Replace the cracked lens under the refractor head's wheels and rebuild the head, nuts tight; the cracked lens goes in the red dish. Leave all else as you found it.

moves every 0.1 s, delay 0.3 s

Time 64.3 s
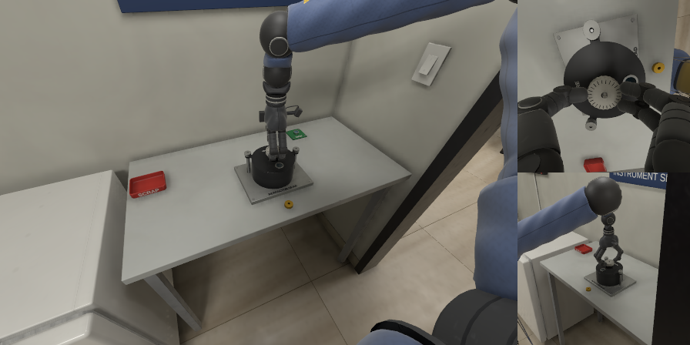C543 R509612398500600500512500401046t500464661i515533660m485533660e605495359 E487543

R525464497500514500500e519482478
R540484495500515499500e528487475
R548502494500516499500e536502478
R549513495500516500500e540516484
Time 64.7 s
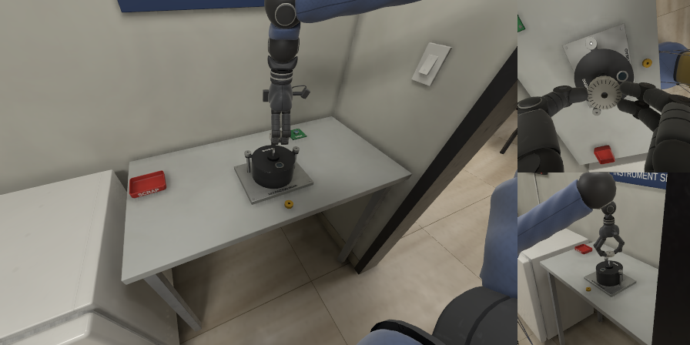C543 R515596397499600500498500400046t500464661i515533660m485533660e611487351 E487543

R548520495500515500500e539522487
R546524495500515499500e537525488
R543526494500515499500e535527488
R542527494500515499500e534528487
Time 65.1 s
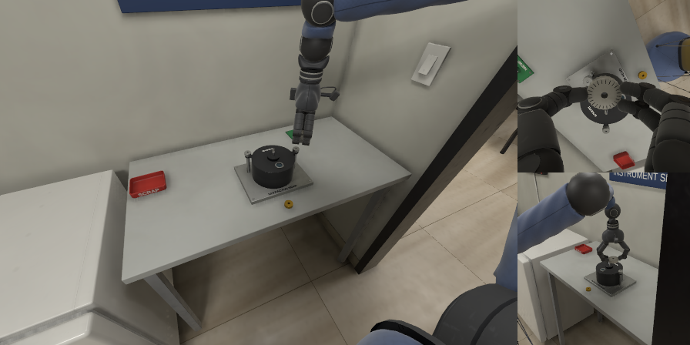C543 R538603395499600500472500404046t500464661i515533660m485533660e628491342 E487543

R541530495500515499500e531528487
R538534495500515499500e530535490
R533538496500515499500m500494498
R527543497500515499500
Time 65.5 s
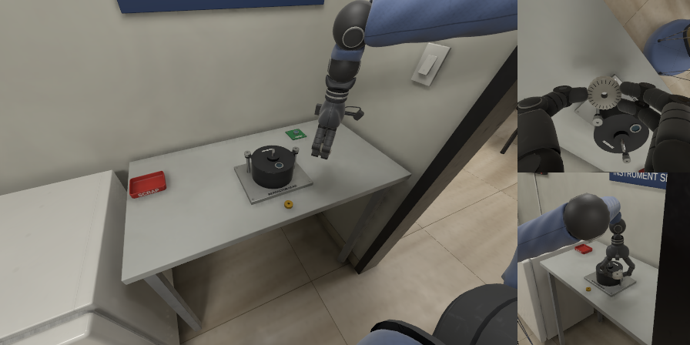C543 R557616393499600500450499413046t500464661i515533660m485533660e642502336 E487543

R518543497501513499500
R508541497501510500500e505522504
R502533498501507500500
R499521498
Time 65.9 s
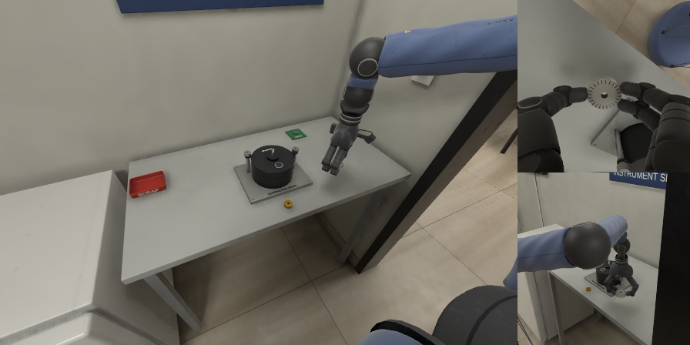C543 R567633393500600499434500425046t500464661i515533660m485533660e651517334 E487543

R499510498t500504498i500497499m500497499
R499503499t500499500i500499500m500499500
Rt500499501i500501501m500501501
R499496499t500498505i500503503m500503503
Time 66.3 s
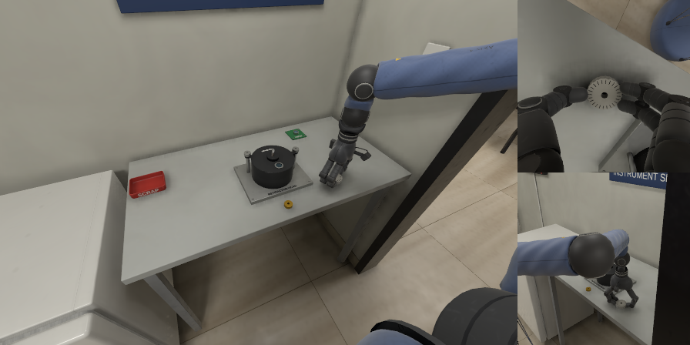C543 R567644392500600500430500429047t500464661i515534660m485534660e651521336 E487543

R499495499t500499504i500503503m500503503
hold
Ri500502503m500502503
Rt500501498i500501502m500501502
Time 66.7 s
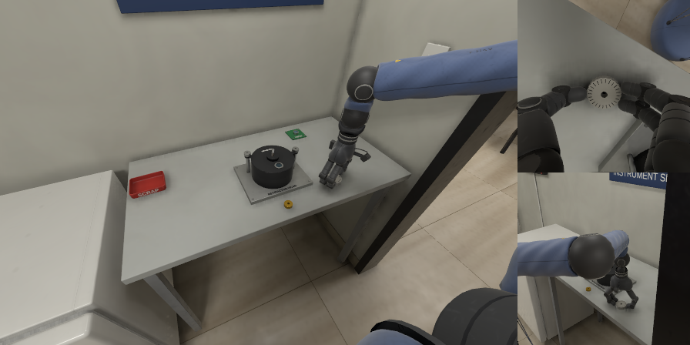C543 R567643392500600500430500429052t500461665i515537663m485536663e651521336 E487543

Rt500500498
R500493499500501500500t500509493i500491495m500491495
R500482499500503500500t500501498i500499500m500499500
R498471499500514500500t500503498i500498500m500498500
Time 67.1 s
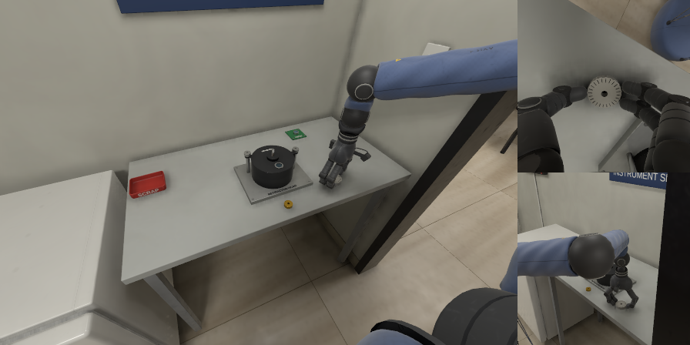C543 R567643392500600500430500429053t500462664i515538665m485538665e651521336 E487543

R496463499500531500500t500502498i500496498m500496498e500488494
R492459502500541499500t500502500i500501500m500501500e497484497
R487460504500544499500t500500501i500499498m500499498e492484502
R481465506500544500500t500498500i500501498m500501498e485485508
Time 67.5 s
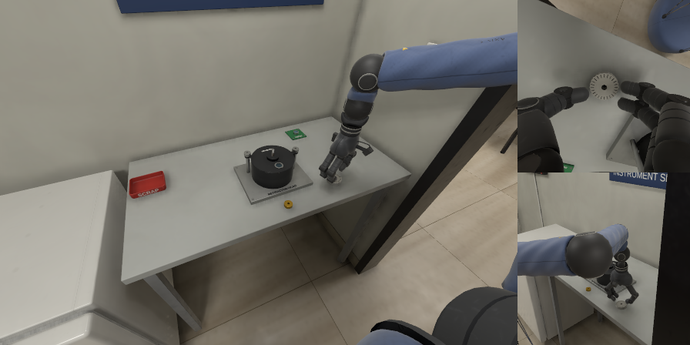C543 R566630393499600500411500455042t500467659i515532662m485532662e652518333 E487543

R475470508500544500500t500506498i500492497m500492497e481485512
R469475510500544500500t500508497i500500501m500500501e477486517
R466481511500543500500t500506499i500497500m500495500e474489520
R465486511500542500500t500500499i500498499m500498499e473491521
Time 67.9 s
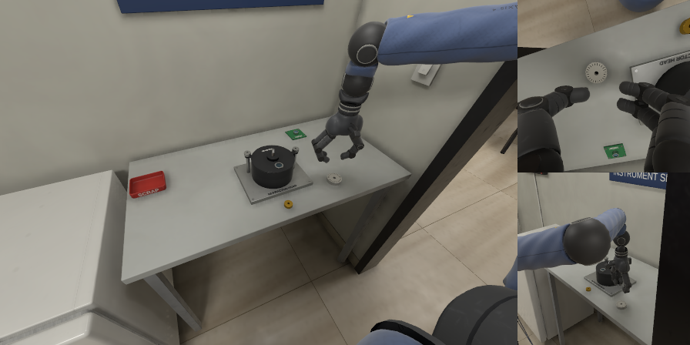C543 R558616396500600500402500520038t500469659i515530660m485530660e646510336 E487543

R463489511500543500500t500502499i500494497m500494497e472493521
R463491512501543500500t500497500i500498499m500499499e472496521
R463495512501543500500t500501499i500497499m500497499e472499521
R465500511501540500500t500498501i500500501m500500501e473500520
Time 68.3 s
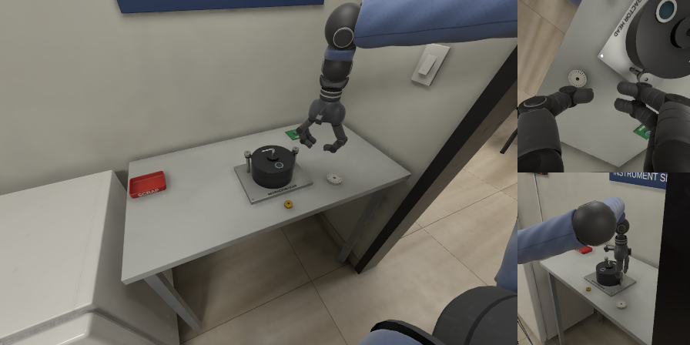C543 R544611401500600500429500570032t500473658i515528660m485527660e633504345 E487543

R476508507501531501500t500503499i500497499m500498499e479495512
R488513502501521501500t500499501i500501501m500501501e490496505
R497509499501512501500t500503499i500498499m500498499e498501502
R499503499t500500501i500500501m500500501e501504501
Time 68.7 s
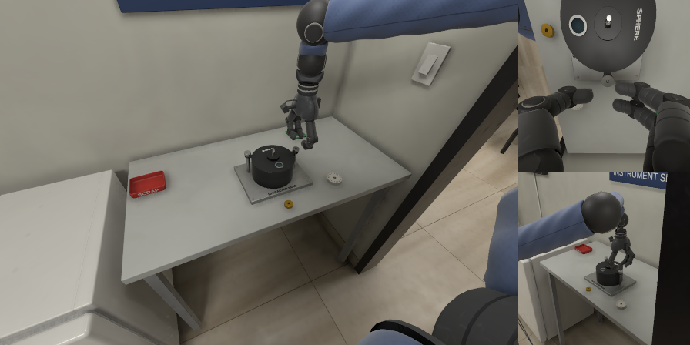C543 R531612406501600500478501598031t500472658i515526660m485526659e621502353 E487543

R500500499500501500500
R499499499500500500500m500501501
hold
hold
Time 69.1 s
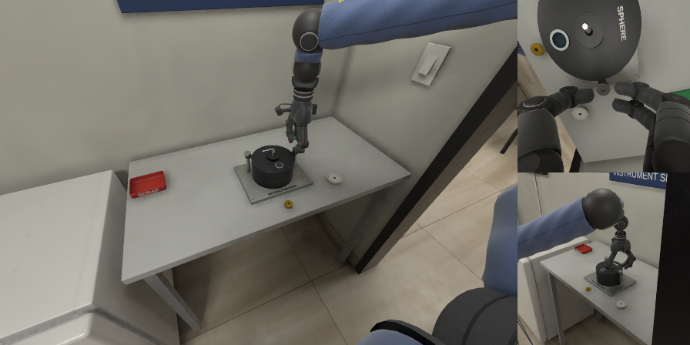C543 R530614406500600500489500599029t500474658i515525660m485525660e620501354 E487543

R499505498t500501500m500499500
R499511498t500503499i500497499m500498499
R499512498t500501500i500499500m500499500
R499510498t500503499i500497499m500497499
R499505498t500506497i500495498m500495498
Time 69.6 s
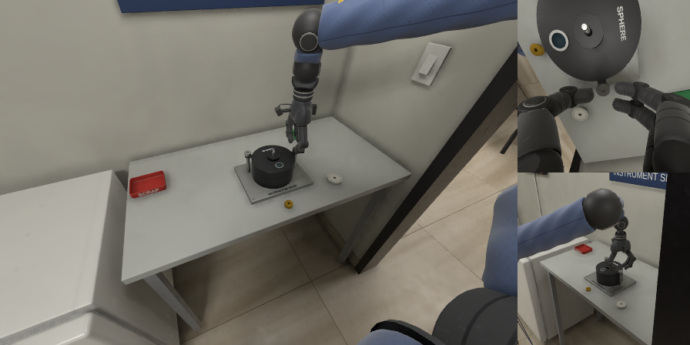C543 R530616406500600500489500599029t500474659i515525660m485525660e620503354 E487543

Rt500500501i500500501m500500501
Rt500498501i500501501m500501501
Ri500496501m500497501
Ri500495500
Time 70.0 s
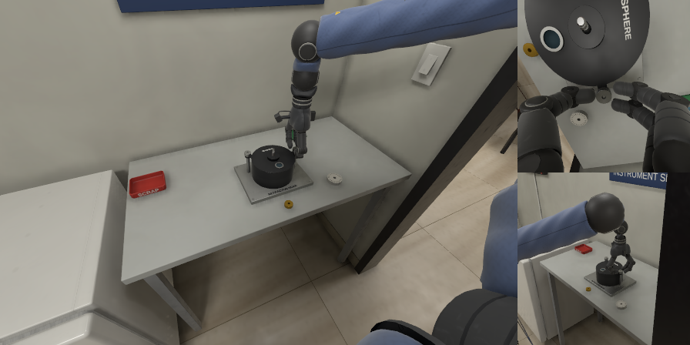C543 R530620406500600500489500599021t500478657i515521659m485521659e620504355 E487543

Rt500499500i500495500m500495500
Ri500495500m500495500
Ri500495500m500495500
Ri500495500m500499500
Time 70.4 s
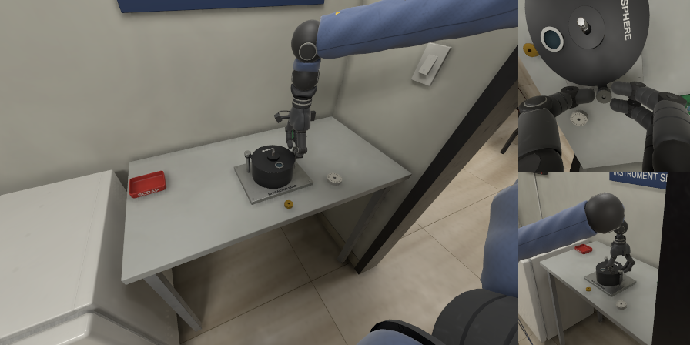C543 R530620406500600500489500599021t500475658i515518660m485519660e620504355 E487543

Ri500495500m500501500
Rt500503499i500499499m500499499
Rt500506498i500497498m500495498
Rt500510496i500494496m500492496
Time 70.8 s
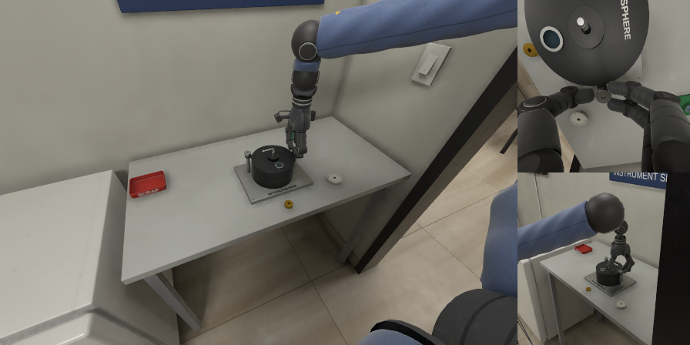C543 R530620406500600500489500599018t500475658i515513660m485517660e620504355 E487543

Rt500510496i500493496m500491496
Rt500510495i500492495m500490495
Rt500506498i500495497m500493497
hold
hold
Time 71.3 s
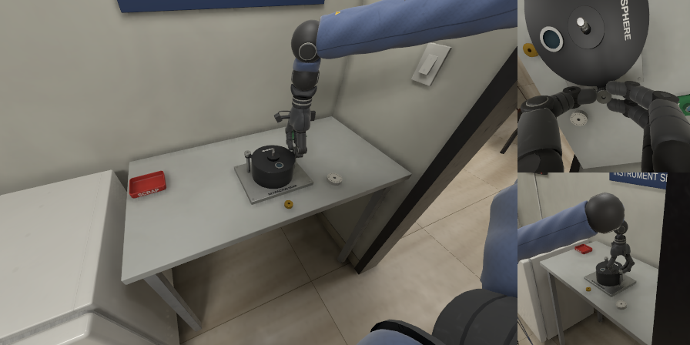C543 R530620406500600500489500599013t500479658i515513660m485516660e620504355 E487543

R500499499500480500500t500506497i500494497e499498500
R500499499500460500500t500508497i500492497m500491496
R500498499500452500500t500509496i500491496m500490496e497493498
R500498500500451500500t500510496
R500499500500451500500t500511495i500490495m500489495e497495499
R500499500500452500500
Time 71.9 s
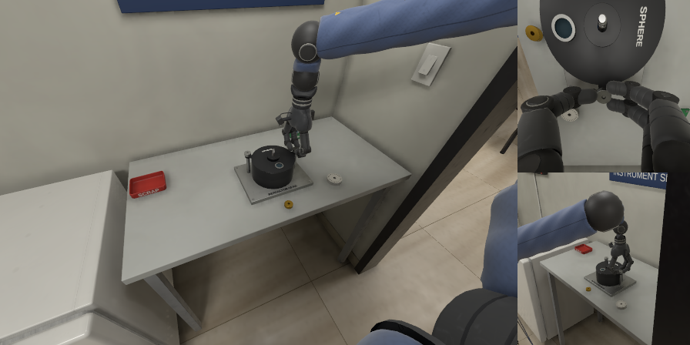C543 R530621406500600500453500588012t500479658i515513660m485516660e620502354 E487543

R500499501500452500500e495492499
R500499501499451500500
R500499502500451499500e494492499
R499499502500452500500
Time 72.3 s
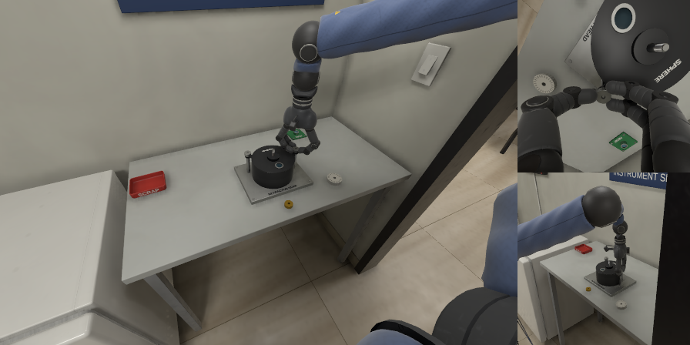C543 R530620406499600500403499525012t500479658i515512660m485515660e618499354 E487543

R499499502500452500500e494492499
R499499502500452500500
R498498502500452500500e493490498
R498498502500451500500
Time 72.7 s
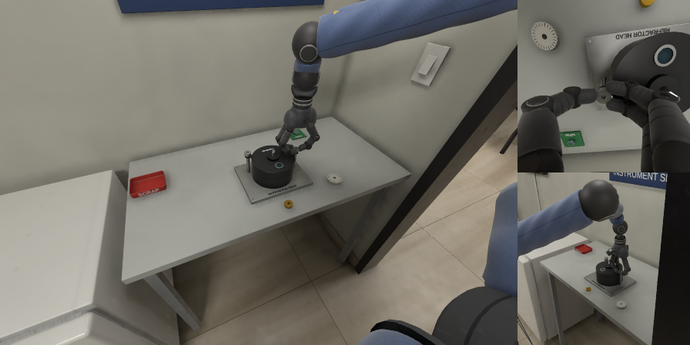C543 R530620406500600499412499453011t500479658i515512660m485515660e616495353 E487543

R498498501500451500500
R497498501500451500500e492491499
R497498501500452500500
R497498501500452500500e491490498
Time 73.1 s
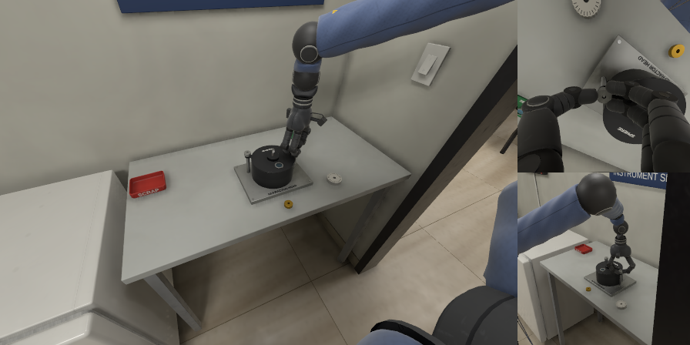C543 R530620406500600500457500410011t500480658i515512660m485515660e614491352 E487543

R497498500500451500500
R497498500500452500500e490490499
R497498500500452500500
R497498499500452500500e490490498
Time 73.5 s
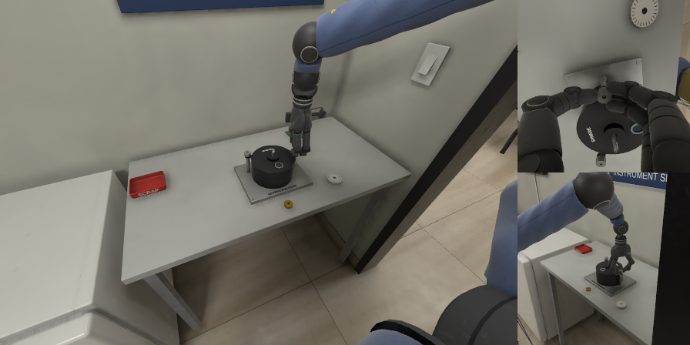C543 R530620406500600500529500404011t500480658i515512660m485515660e610485350 E487543

R497498499500451500500
R497498499500451500500
R497498499500452500500
R498498498500453500500e496497500
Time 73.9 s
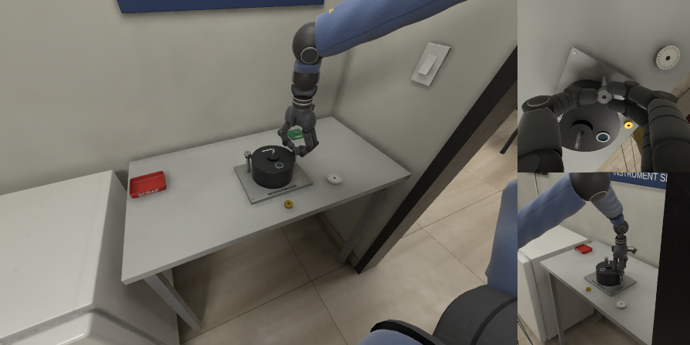C543 R530620406500600500585500448011t500480658i515512660m485515660e606480348 E487543

R498498498500454500500e500501501
R498498498500454500500e501502502
R499498498500454500500t500507497i500494497m500492496e501502502
R499498498500454500500t500502499i500498499m500498499e501502501
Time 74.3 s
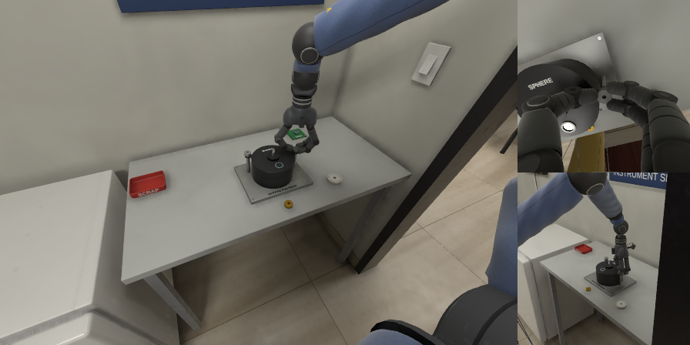C543 R530620406500600500597500526011t500480658i515512660m485515660e604478347 E487543

R499498498500456500500t500499500i500501500m500501500e501503501
R499498498500472500500t500498500i500503500m500502500
R499499499500490500500t500497500i500503500m500503500
R499499499500498500500t500495500i500507499m500506499
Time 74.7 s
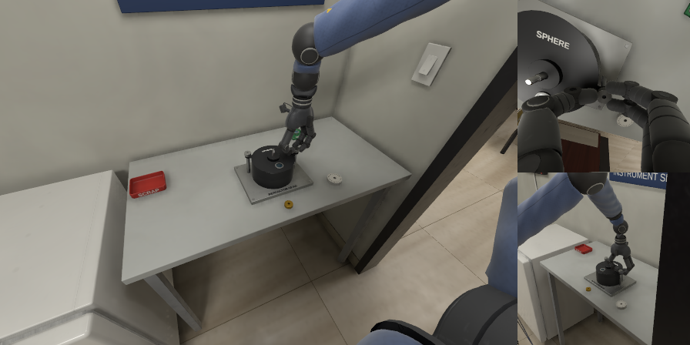C543 R530620406500600500558500582013t500479658i515513661m485516661e605478347 E487543

Rt500493501i500511499m500507499
Rt500497501i500509500m500505500
Rt500501500i500505500m500502500
R499499499500510500500t500503500i500501500e512516506
